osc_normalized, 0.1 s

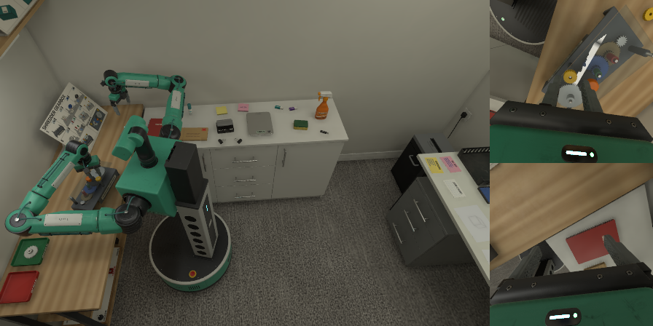R 457 -464 213, 1 0 -100, -8 -100 0, 110. L 396 17 174, 1 0 -100, 86 51 1, 36. Base. Camera -552 720 1406, 13 -60 -79, -98 -20 0

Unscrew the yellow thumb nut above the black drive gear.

[0.001, 0.004, 0.001, 0.000, 0.000, 0.000, -1.00, 0.003, 0.002, -0.006, 0.008, 0.013, -0.011, 0.35, 0.000, 0.000, 0.000]
